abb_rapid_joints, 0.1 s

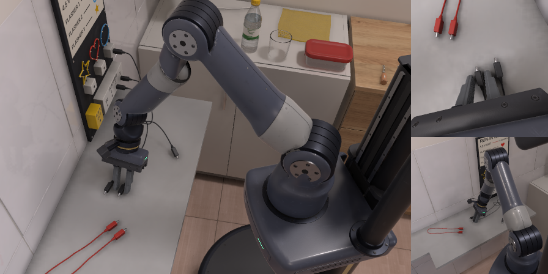R joints 36 55 90 39 43 -124, 474 -186 15, 24 35 -91, 84 -55 0, 22. Torso joints 545. Base. Camera 458 490 990, -20 -62 -76, -97 25 4
MoveAbsJ [36.2,55.3,90.3,39.0,42.5,-124.0], vmax, fine, tool0;
g_MoveTo 21.7;
Set_torso [545.2];
Set_base [0.0,0.0,0.0];

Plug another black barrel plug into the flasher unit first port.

MoveAbsJ [36.1,55.4,90.3,39.0,42.5,-124.0], vmax, fine, tool0;
g_MoveTo 0.6;
Set_base [0.1,-0.1,0.0];
